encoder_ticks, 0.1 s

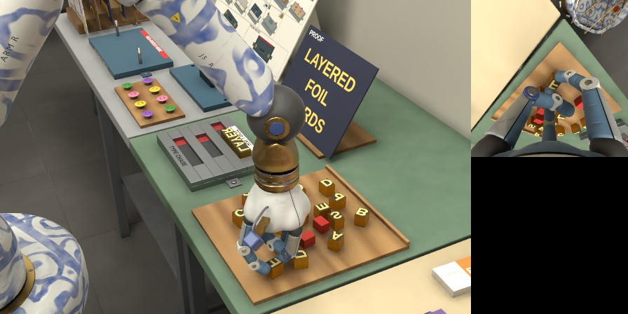R joints 25 30 -17 115 14 37 -129, 387 -260 27, 1 0 -100, 21 98 0, 29, tips 0 29 102, 17 9 146, -17 9 147. Torso joints 539. Base. Camera -188 -708 689, 62 56 -54, 65 -76 -4
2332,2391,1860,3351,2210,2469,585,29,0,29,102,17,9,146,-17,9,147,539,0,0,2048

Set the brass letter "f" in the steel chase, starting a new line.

2331,2385,1858,3351,2207,2475,587,14,0,29,102,11,8,144,-10,8,144,539,0,0,2048
